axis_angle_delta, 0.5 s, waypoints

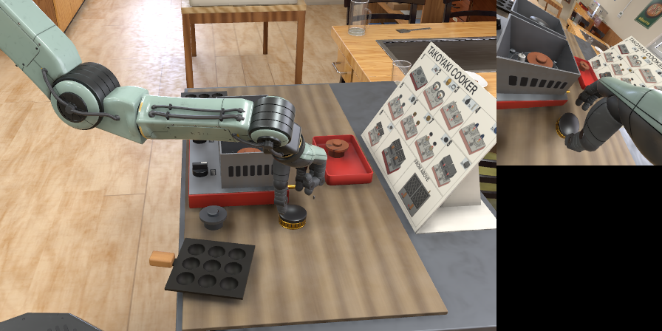R 619 -353 75, 0 0 -100, 90 44 0, 68, tips 19 13 149, 31 99 150, 8 99 150, -13 48 79. Camera 95 -1100 719, 41 74 -53, 87 -49 0

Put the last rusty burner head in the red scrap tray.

position: 1.3 2.5 5.1; thumb: 0.0 0.0 0.0; index: 0.0 0.1 0.0; middle: 0.0 0.0 0.0; ring: 0.0 0.0 0.0
